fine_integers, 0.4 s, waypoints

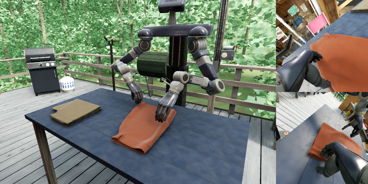R 355 -109 849, -4 -11 -99, 6 99 -11, 39, tips 15 20 124, 21 74 125, 4 74 125, -12 74 121, -28 76 110. L 498 178 867, 0 -12 -99, -100 9 -1, 83, tips 15 2 124, 21 -96 126, 4 -95 126, -13 -96 122, -28 -96 107. Base. Camera 1251 556 1302, -76 -55 -33, -58 81 -2
35458,-10923,84898,-917,-30963,1722,3865,1461,2001,12398,2125,7365,12525,375,7367,12521,-1242,7446,12128,-2779,7624,10966,49795,17817,86705,20609,-22592,1262,8305,1517,235,12449,2137,-9611,12576,366,-9529,12553,-1280,-9603,12177,-2770,-9597,10661,0,0,0

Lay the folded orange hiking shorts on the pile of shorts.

37068,-10393,85995,-3669,-30624,1379,4808,1455,1461,12398,2126,7887,12527,374,7898,12523,-1244,7895,12128,-2782,8108,10918,49659,17675,86528,20601,-22599,1251,8256,1546,146,12453,2132,-9605,12579,368,-9549,12553,-1276,-9623,12175,-2781,-9657,10687,-12,6,-4
